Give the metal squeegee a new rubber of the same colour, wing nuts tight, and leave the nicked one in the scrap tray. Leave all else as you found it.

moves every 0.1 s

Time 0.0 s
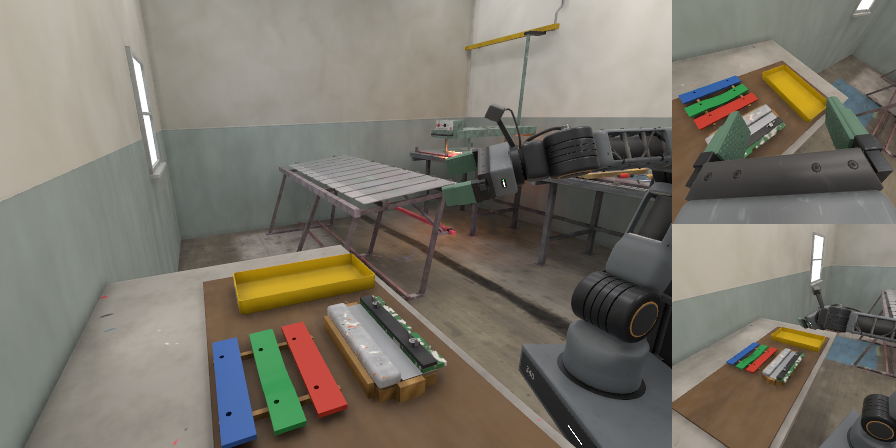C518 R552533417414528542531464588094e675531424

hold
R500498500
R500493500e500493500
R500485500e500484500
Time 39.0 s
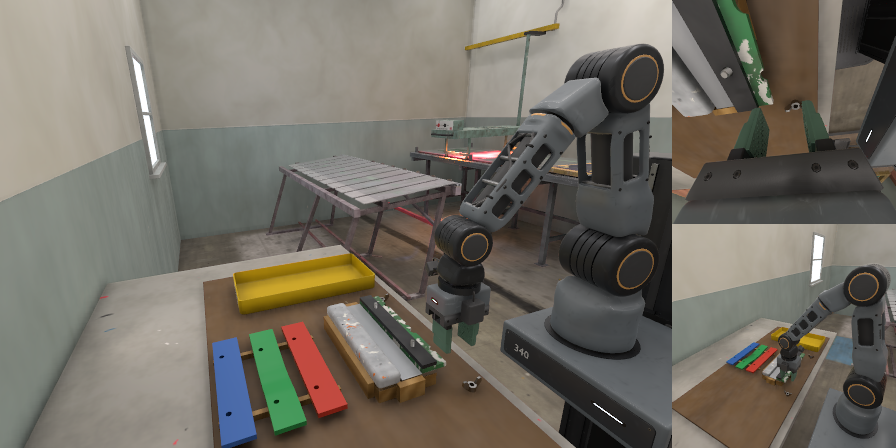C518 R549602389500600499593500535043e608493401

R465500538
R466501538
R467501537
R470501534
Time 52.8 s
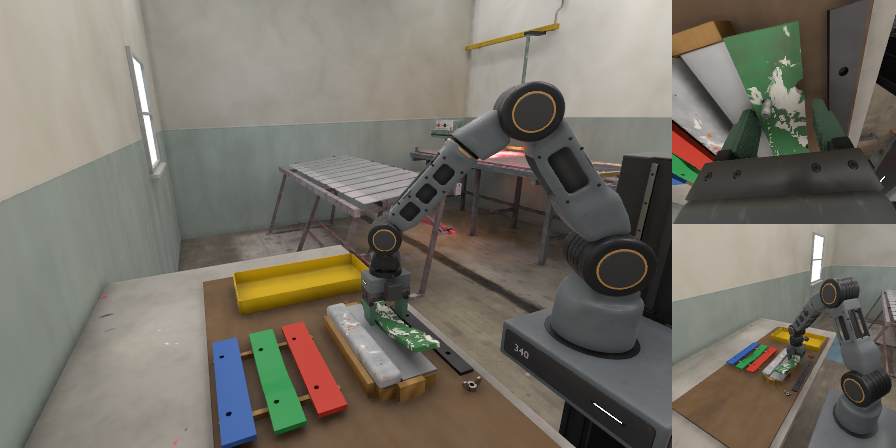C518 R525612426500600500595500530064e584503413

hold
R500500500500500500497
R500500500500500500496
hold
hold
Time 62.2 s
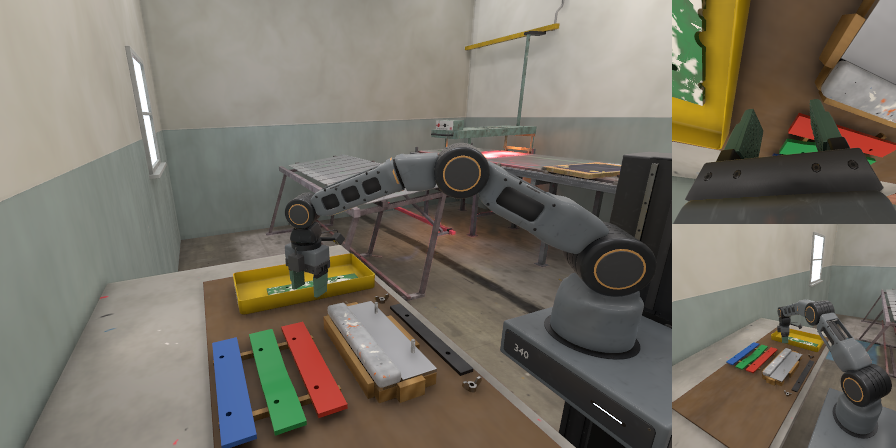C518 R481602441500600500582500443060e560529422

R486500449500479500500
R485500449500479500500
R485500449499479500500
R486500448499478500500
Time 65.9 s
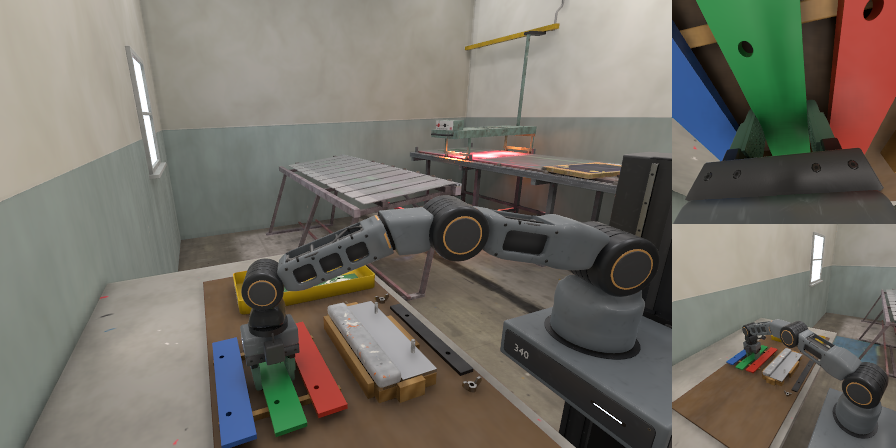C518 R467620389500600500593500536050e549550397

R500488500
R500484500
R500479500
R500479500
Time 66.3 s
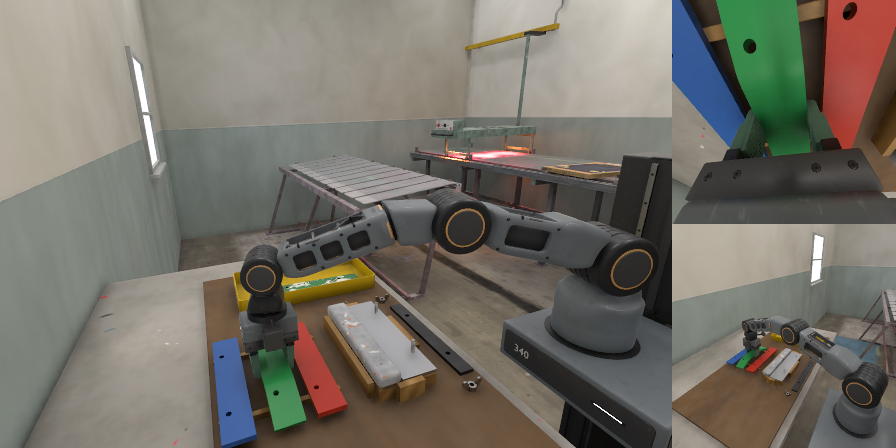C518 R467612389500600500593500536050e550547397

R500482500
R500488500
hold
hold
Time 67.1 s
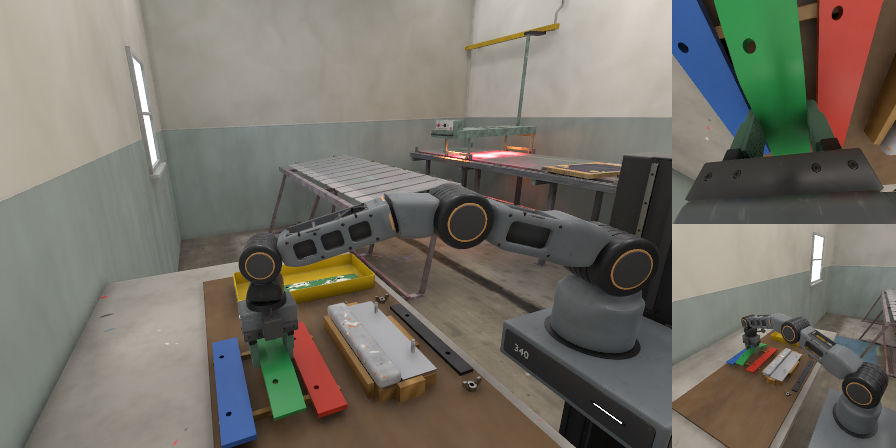C518 R467608389500600500593500536050e551545397

R509490506
R517484510
R524479514
R530479518
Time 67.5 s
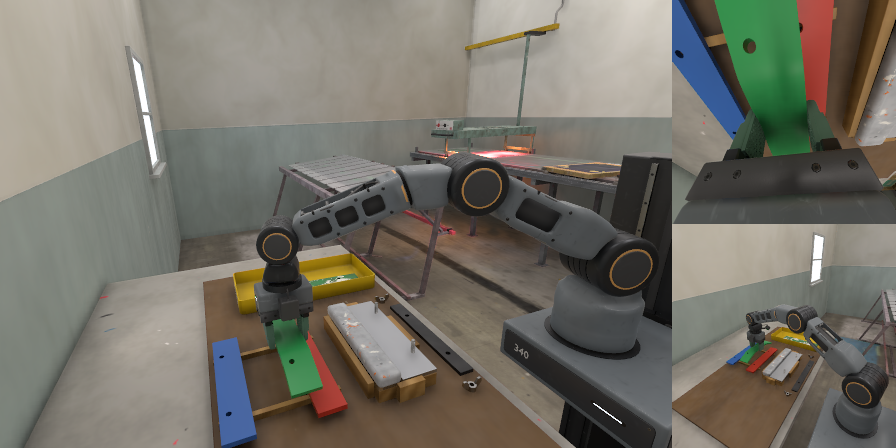C518 R476600395499600500593501536050e556531399

R535484521
R538490523
R540495524501501499500
R539498523
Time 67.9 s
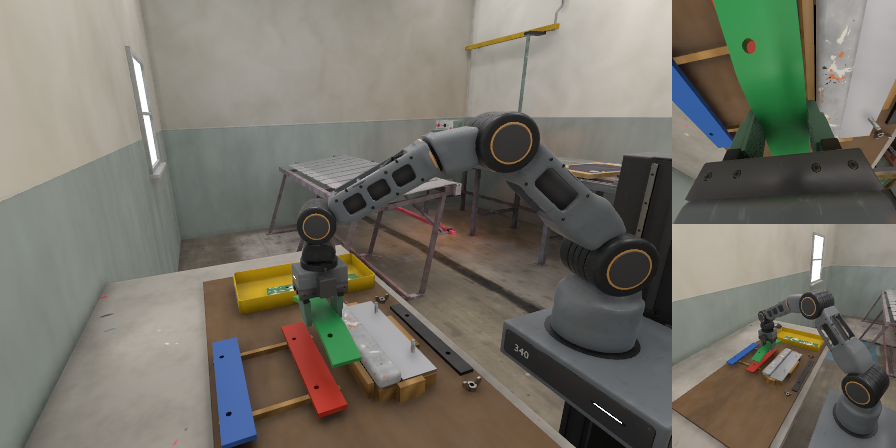C518 R490597403499600500593501536050e569515404

R536499521500500499500
R528499517
R518499511
R508499505
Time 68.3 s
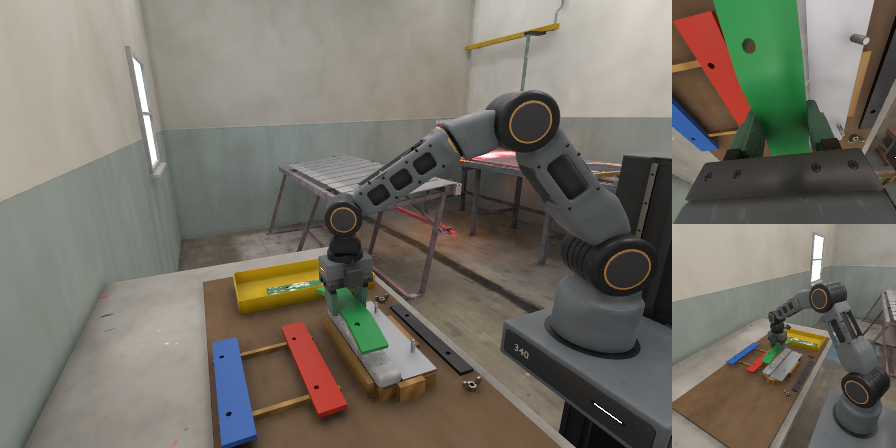C518 R503596411500600500593500535050e578507407

hold
hold
hold
R506501501
R514502502
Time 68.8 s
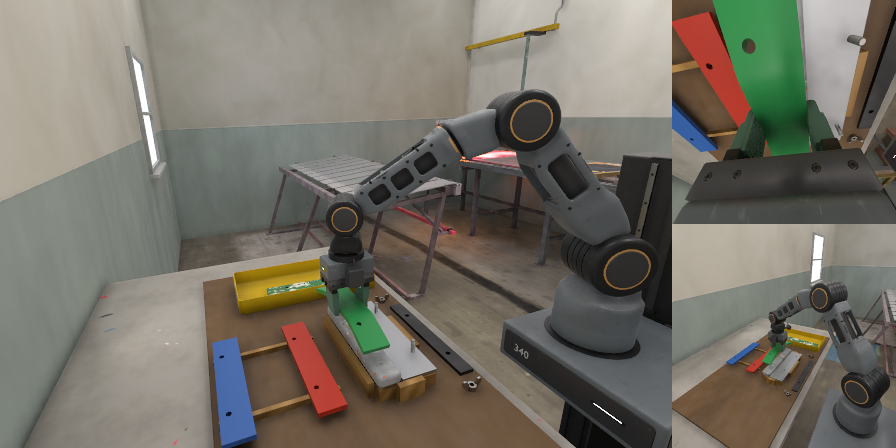C518 R504596411500600500593500536050e579506407

R525502504
R534503505
R540504506
R540505507
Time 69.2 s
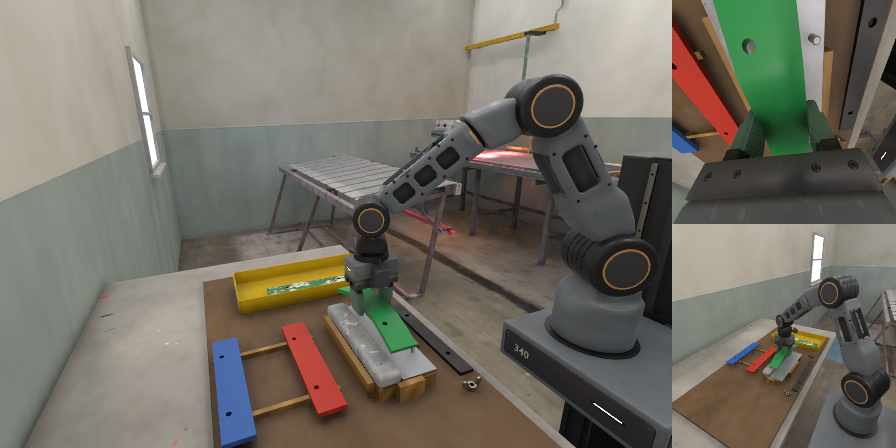C518 R516598413500600500593500536050e588501407

R534507506
R525510504
R514512502
R506513501
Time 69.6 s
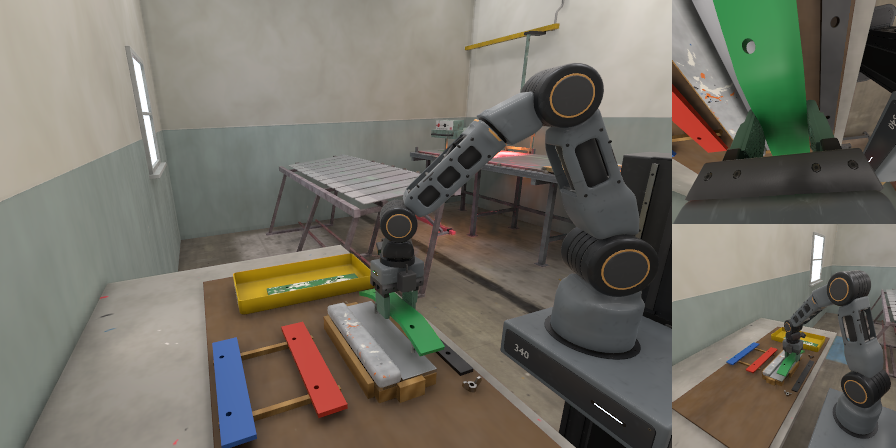C518 R529602415500600500594500535050e593498408

R501512500
R500510500
R500508500
R500508500
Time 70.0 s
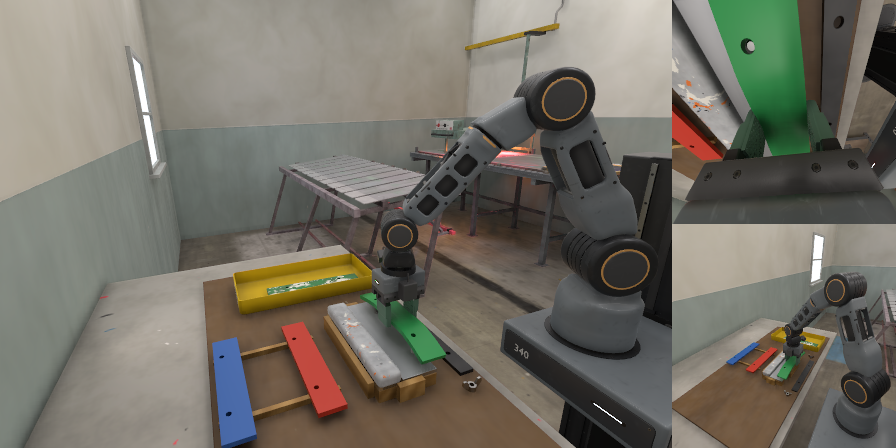C518 R530607415500600500594500535050e591499408

R500506500
R499503500
R500501500
hold
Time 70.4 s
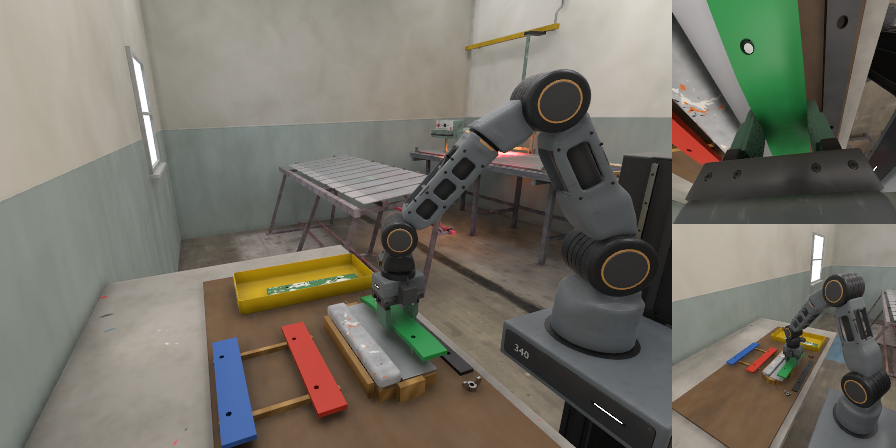C518 R530609415500600500594500535050e590500408

R500500500
hold
hold
R500503500
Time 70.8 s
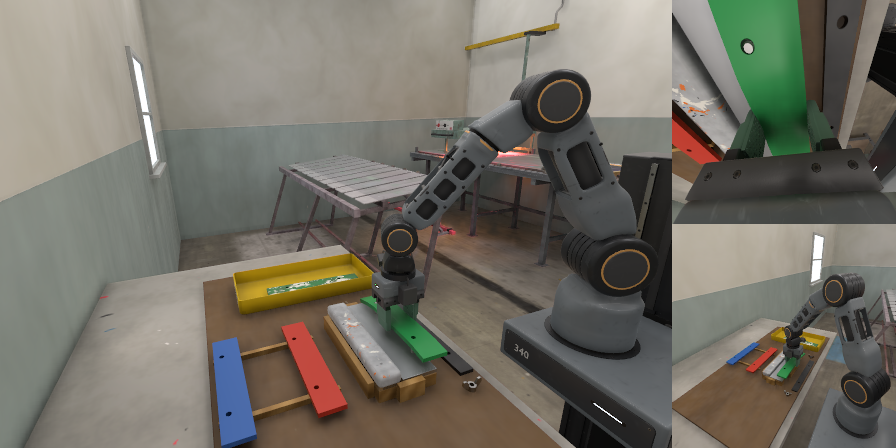C518 R530609415500600500594500535050e590500408

R500507500
R500509500
R500508500
hold
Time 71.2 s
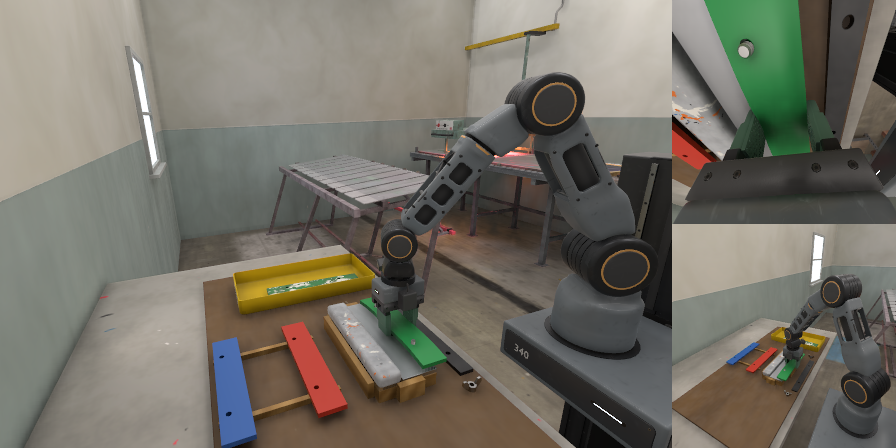C518 R529612415500600500594500535050e587501408

hold
hold
R500500500500500500510
hold
hold
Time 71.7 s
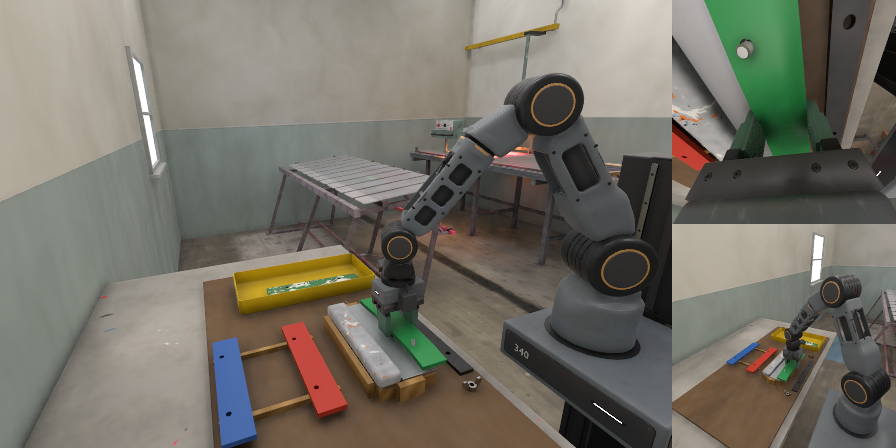C518 R530612415500600500594500535050e587501408

hold
hold
hold
R500495500
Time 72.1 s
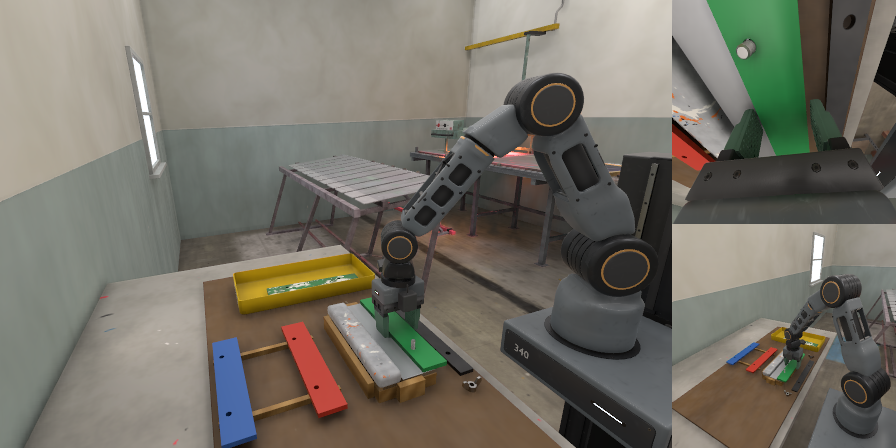C518 R530612415500600500594500535060e587501408

R500487500
R500481500
R500479500
R500483500
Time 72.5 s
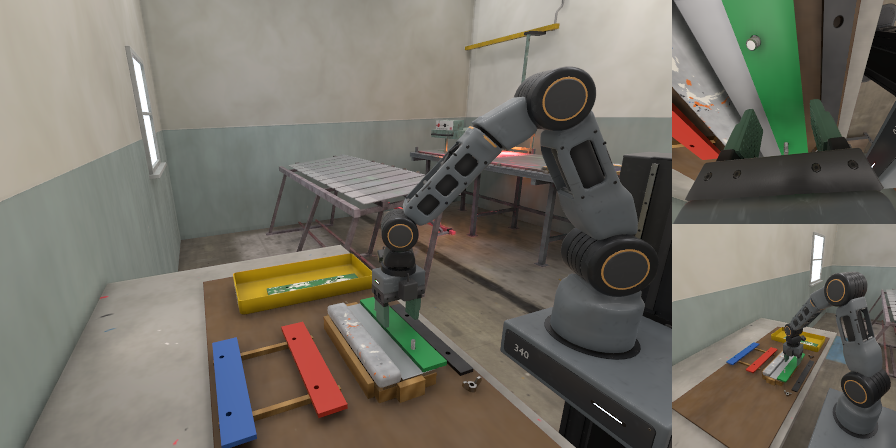C518 R530605415500600500594500535060e592498408

hold
hold
hold
hold
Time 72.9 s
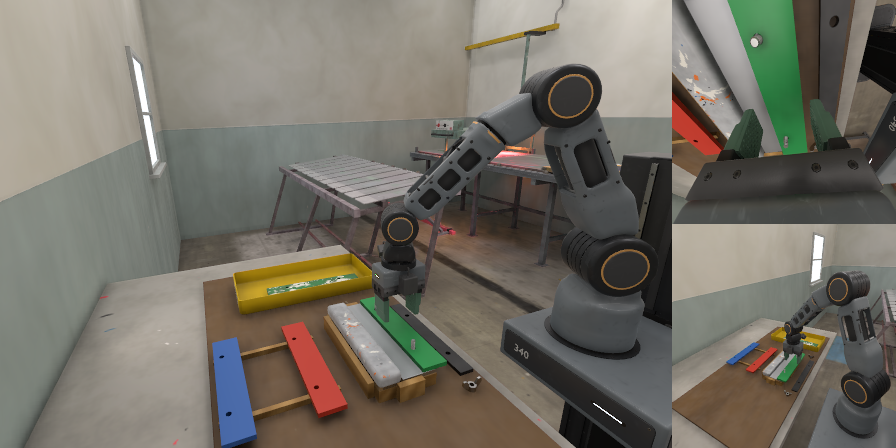C518 R530603415500600500593500535060e593498408

R507500502500500500497
R516501506
R527502510
R534505513
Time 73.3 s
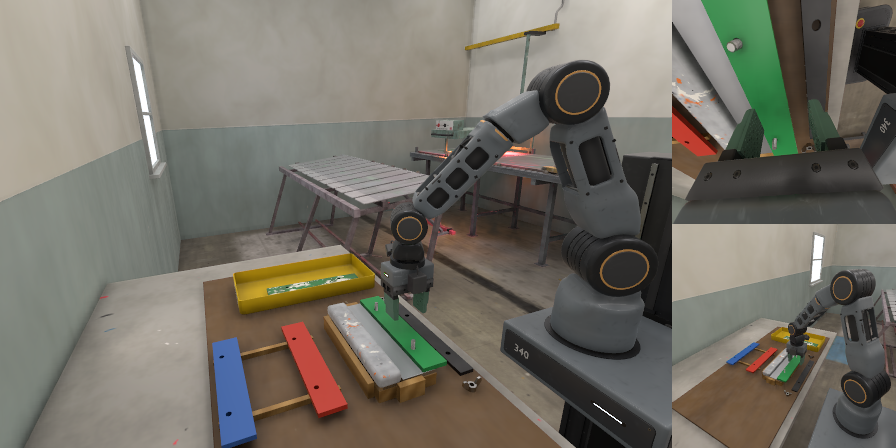C518 R534603417500600500593500535057e598496408

R531512511500500500497
R522517508
R511518504500500500497
R504514501
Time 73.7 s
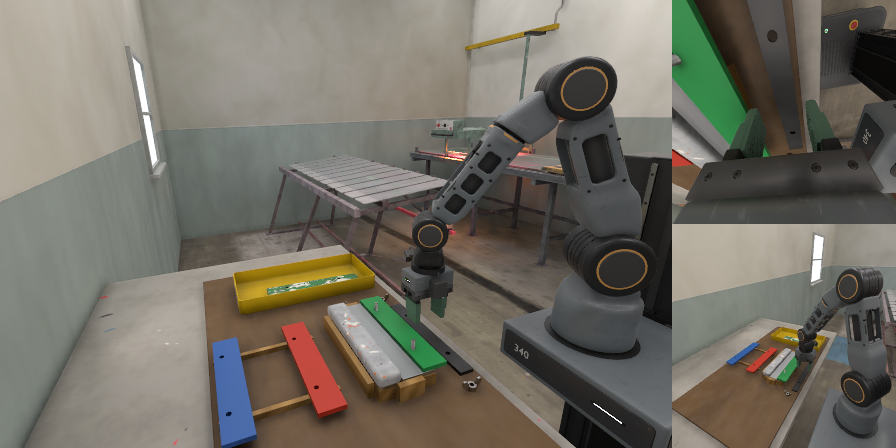C518 R546610421500600500594500535051e600495409

R501508500500500499497
hold
R499500500500500500497
hold
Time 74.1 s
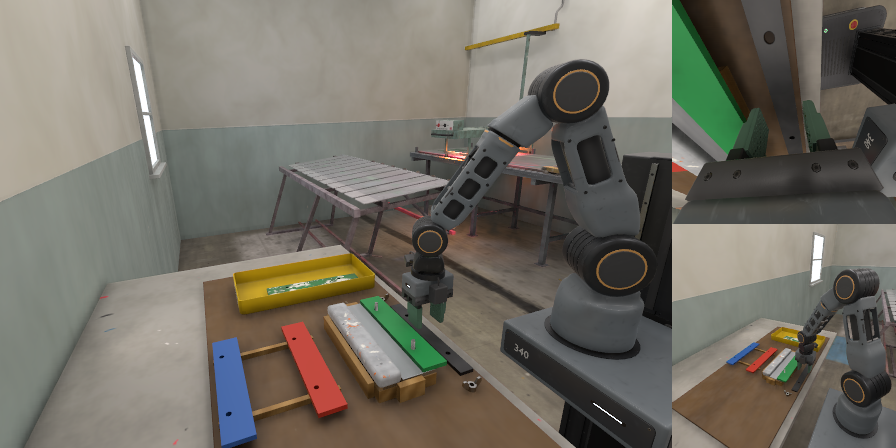C518 R546612421501600500594500535045e598496410

R500499500500500500497
hold
R500502500
R500505500
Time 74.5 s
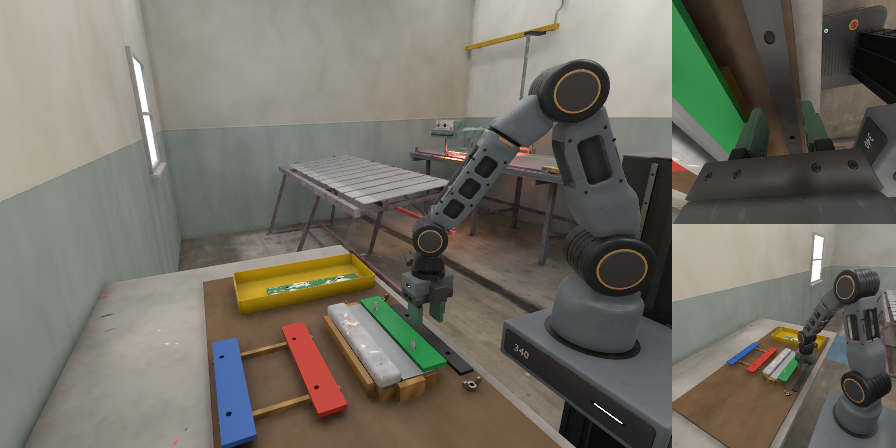C518 R546612421500600500594500535042e598496410

R500508500
R501512500
R501514500
R501514500
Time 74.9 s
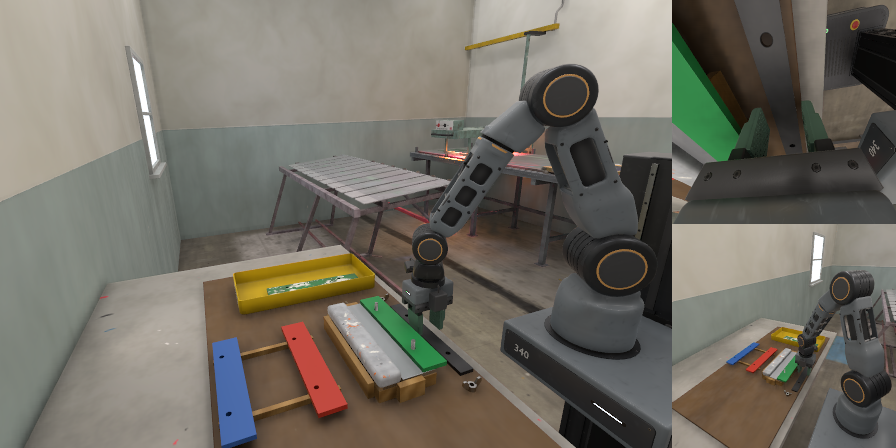C518 R547616421501600500594500535042e594498411

R500511500
R500507500
hold
R500501500
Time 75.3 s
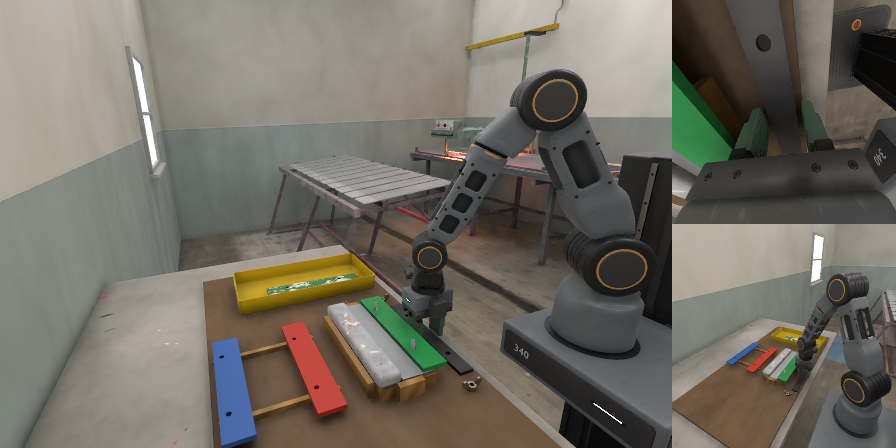C518 R547621421500600500594500535042e591499411

R500500500500500501494
hold
hold
R500500500500500500494
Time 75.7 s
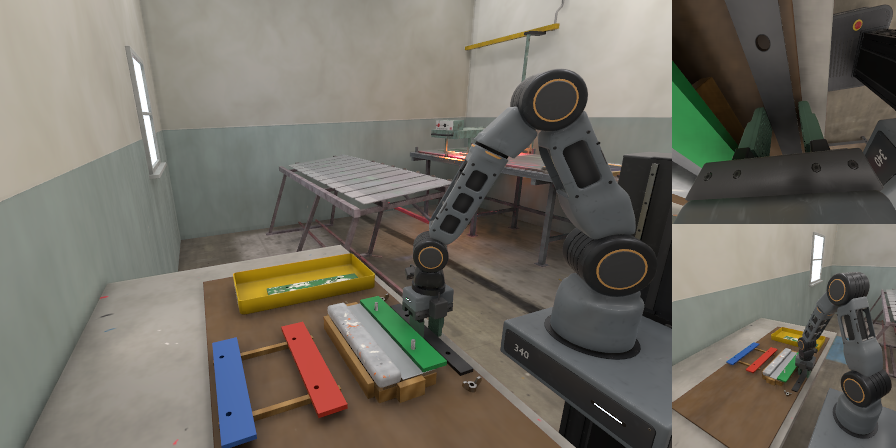C518 R547621421500600500594500535036e591499411

R500500500500500500494
R500500500500500500494
hold
R500500500500500500494
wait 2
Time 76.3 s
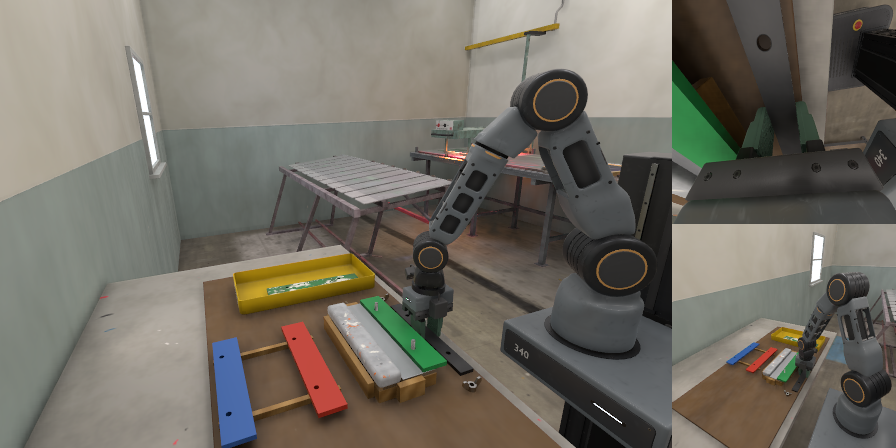C518 R547621421500600500594500535030e591499411

R500494500
R500486500
R500476500
R499468499
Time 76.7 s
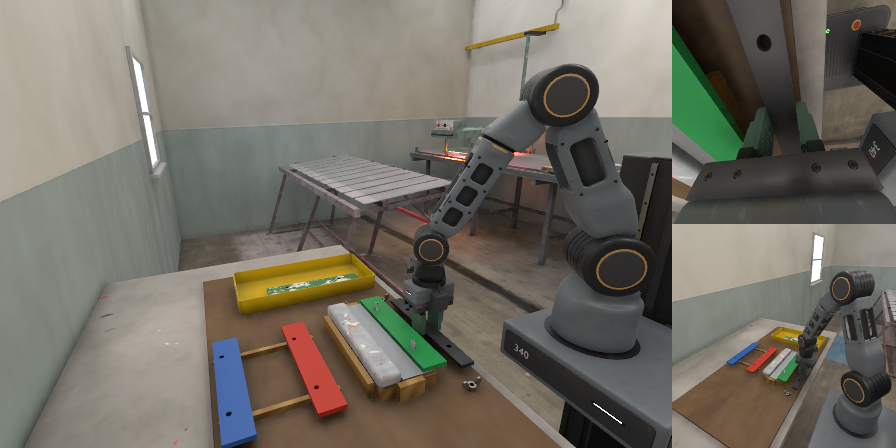C518 R547615421500600500594500535030e596497410

R494466498
R488470496
R478480493
R470489490
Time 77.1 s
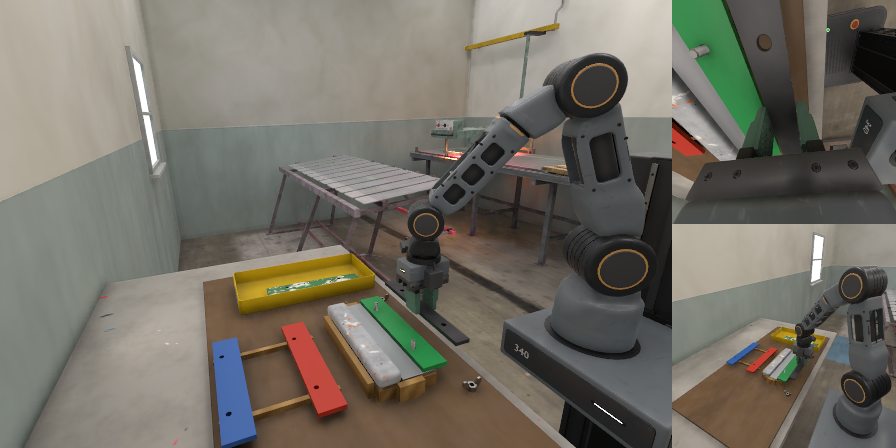C518 R541602419500600500594500535030e602495408

R467497488
R469501489500500500500
R477505492
R486508495
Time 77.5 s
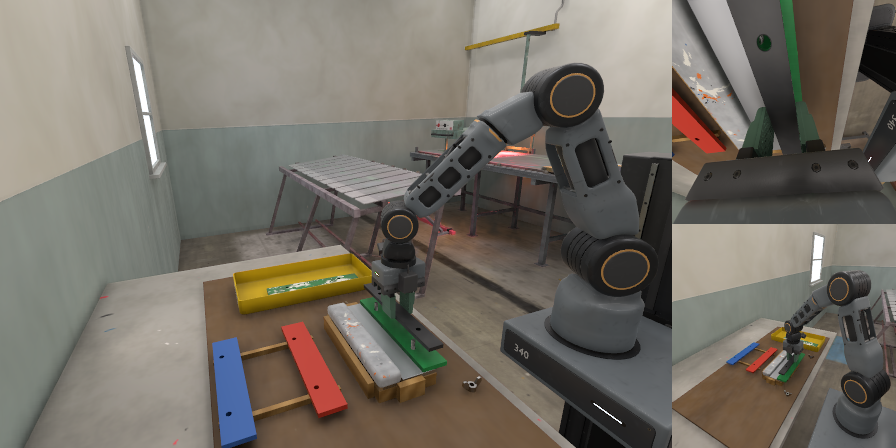C518 R530602415500600500594500535030e593498407

R494509498
R498508499
R500506500
R501503500
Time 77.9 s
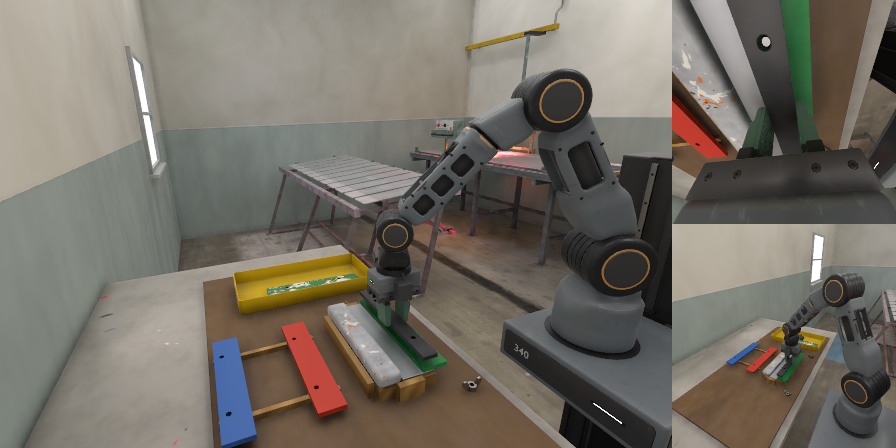C518 R527606414500600500594500535030e590500408

hold
hold
hold
R500503500
R500507500
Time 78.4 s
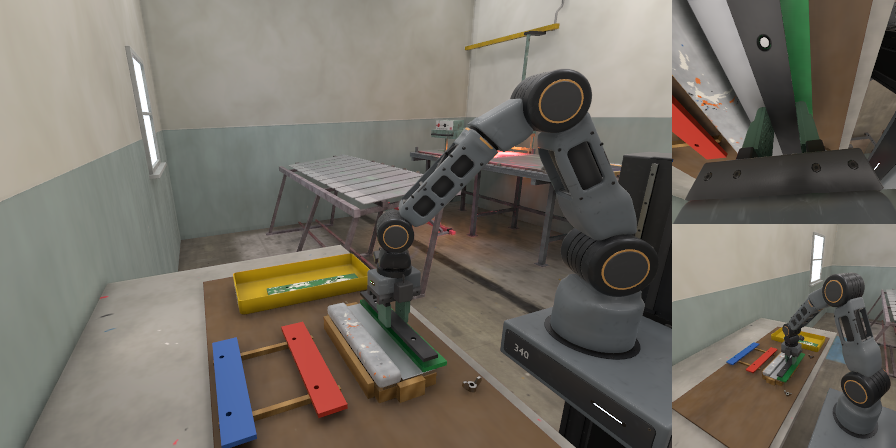C518 R527606414500600500594500535030e589500408

R500508500
R500508500500500500522
hold
hold
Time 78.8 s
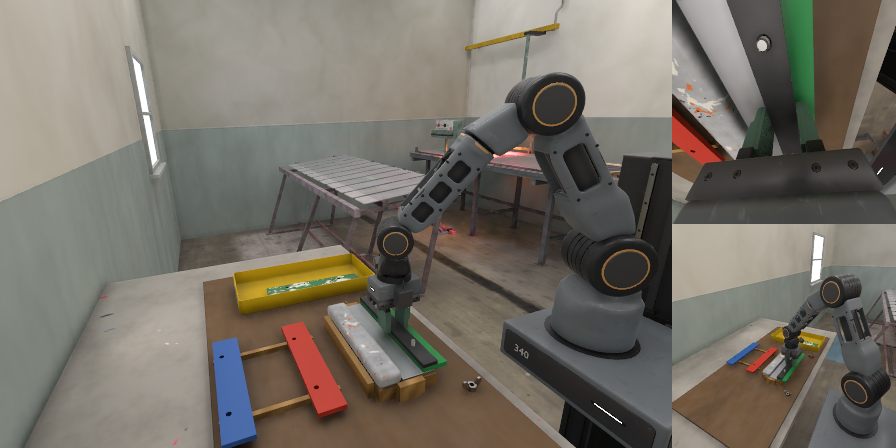C518 R527610414500600500594500535030e587501408

hold
hold
hold
hold
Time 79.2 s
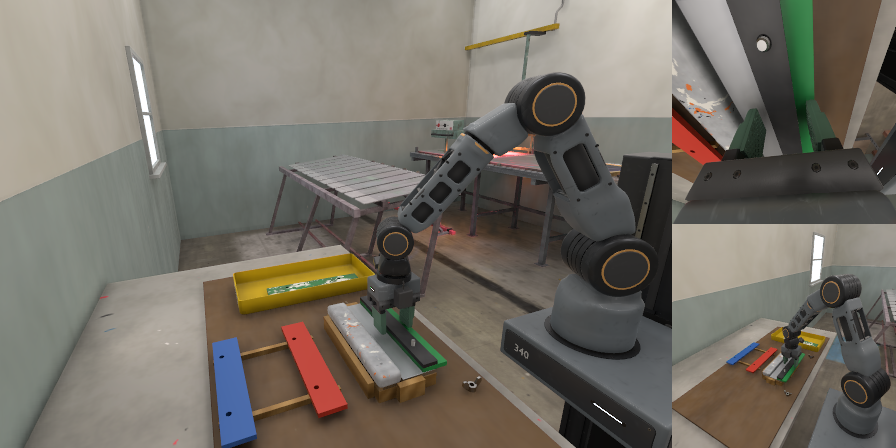C518 R527610414500600500594500535052e587501408

hold
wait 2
R500494501
R500486502
R500481510
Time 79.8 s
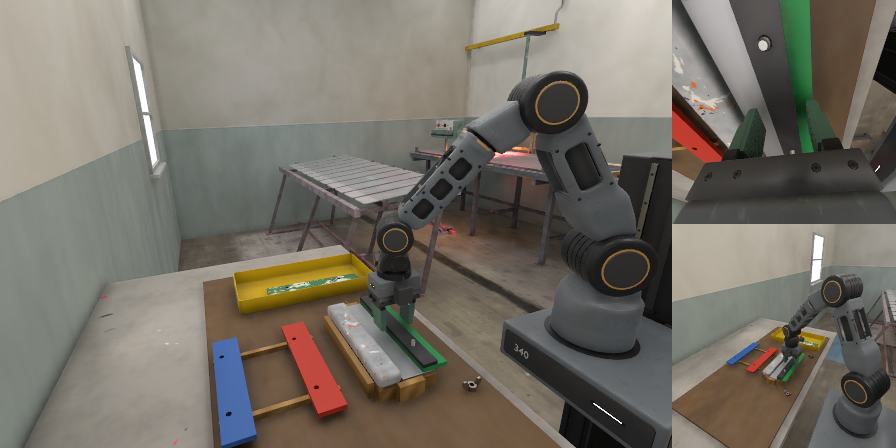C518 R527608414500600500594500535052e589500408

R500480519
R499486531
R499493541
R500498547500501500500
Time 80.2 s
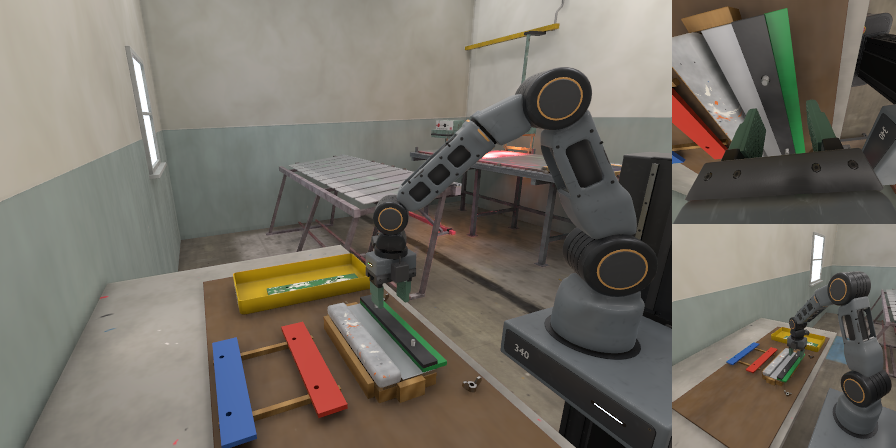C518 R527601427500600500594500535052e592499412

R500500550
R500500550
R500501549
R500506542501501500500
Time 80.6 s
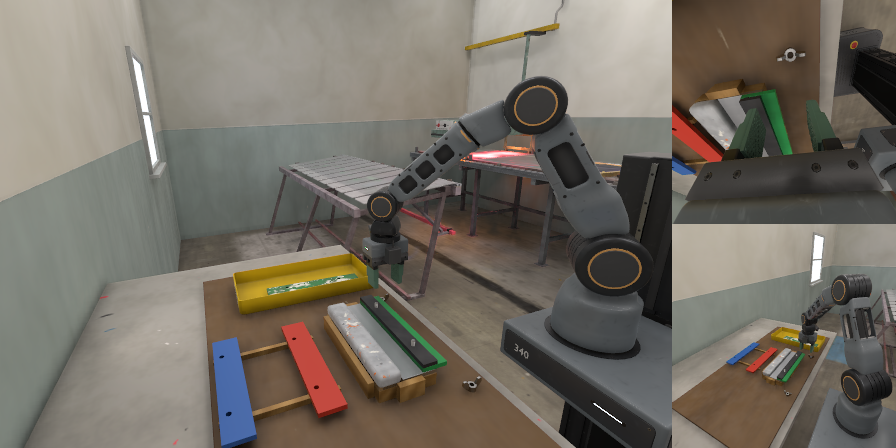C518 R527601446500600499594501535052e590501420

R500513533
R500520520
R500524510
R500521503
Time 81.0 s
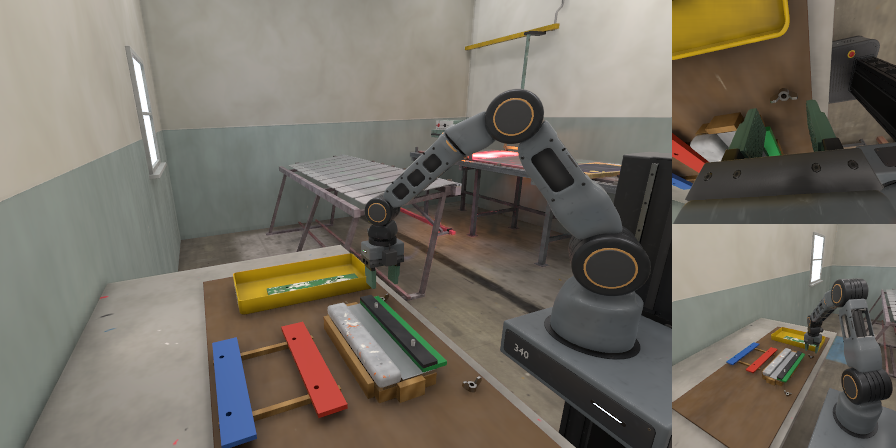C518 R527607459500600500594500534052e585506427

R500514501
R500507500
hold
R500500499
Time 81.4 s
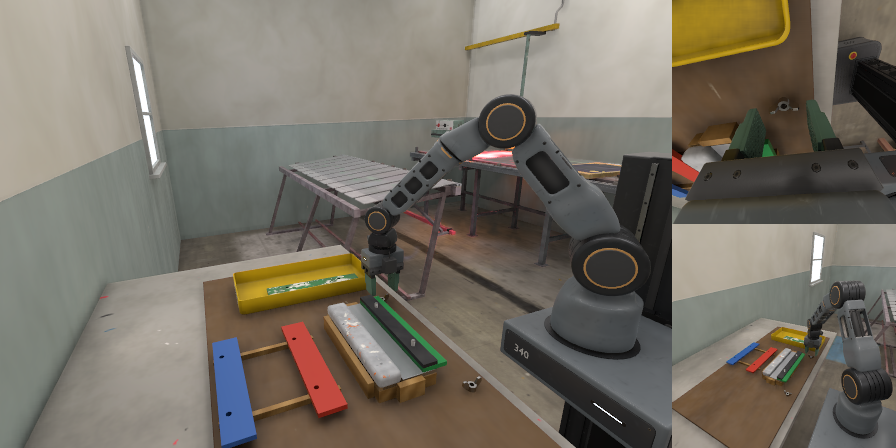C518 R527613460500600500594500534052e583508428

hold
hold
R500503500
R500507500
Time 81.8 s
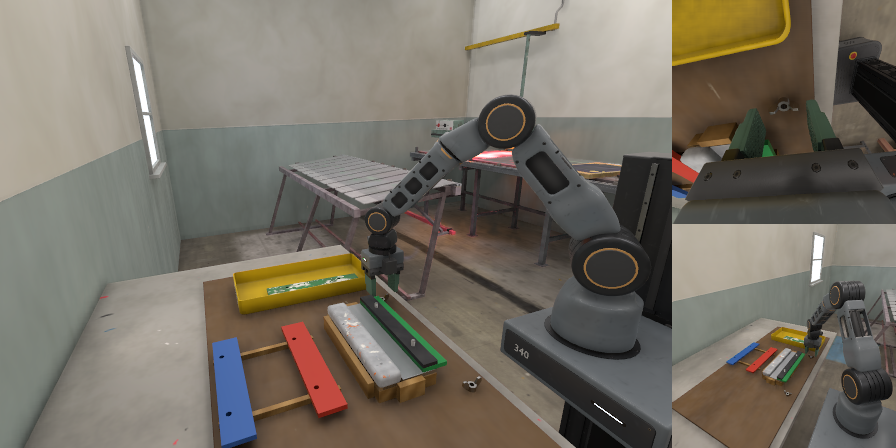C518 R527614459500600500594500534052e583508428

R500511500
R500512499
R500510499
R500507500
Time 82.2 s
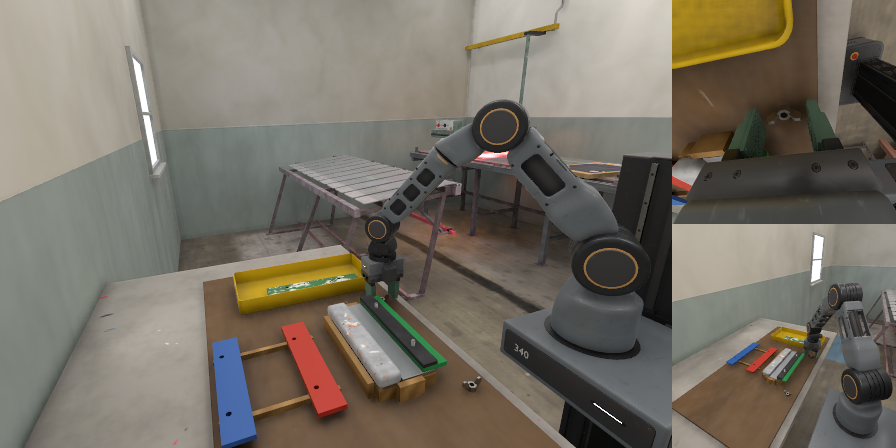C518 R527618459500600500594500534052e581510429

hold
hold
R500500500500500500495
hold
hold
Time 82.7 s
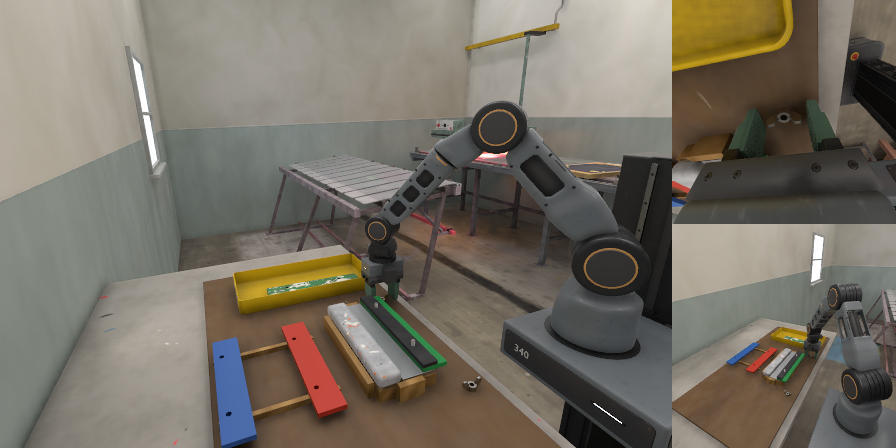C518 R527619459500600500594500534052e580510429

hold
R500499500500500500495
hold
R500500500500500500495
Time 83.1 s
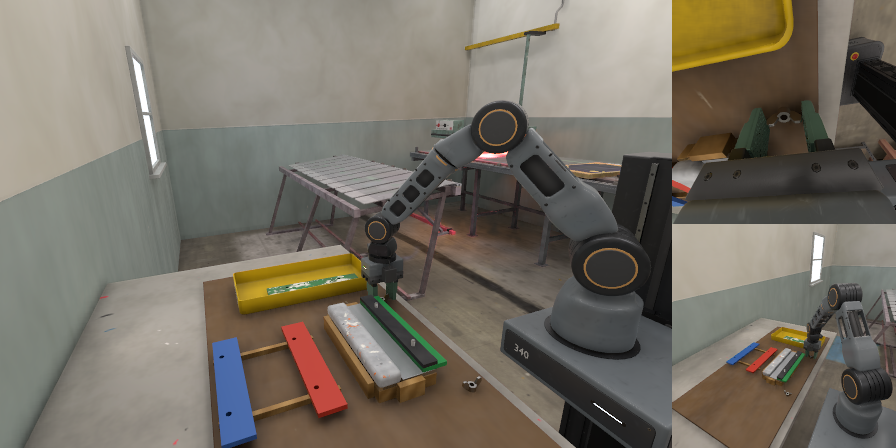C518 R527619459500600500594500534042e580510429

hold
R500500500500500500495
hold
R500500500500500500495
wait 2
R500494499500502500500
R499486497500505500500
